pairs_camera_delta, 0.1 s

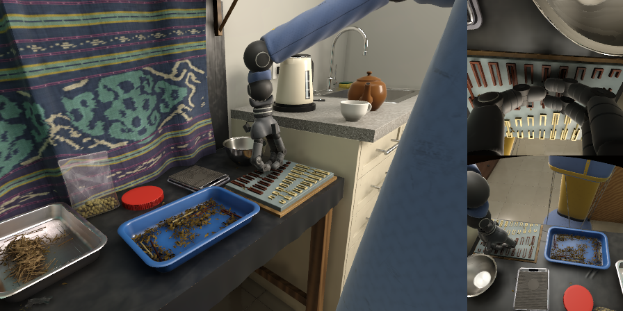R 119 46 894, 14 96 23, 72 -26 65, 0, tips 0 -10 159, 15 8 161, -15 9 161. Base. Camera 385, -4 -94 -34

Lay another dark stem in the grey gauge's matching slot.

position x=+0 y=+0 z=+0 thumb thumb_x=+0 thumb_y=+0 thumb_z=-1 index index_x=+0 index_y=-1 index_z=-1 middle middle_x=+0 middle_y=+0 middle_z=-1 | base forward=+0 left=+0 turn_left=+0.0
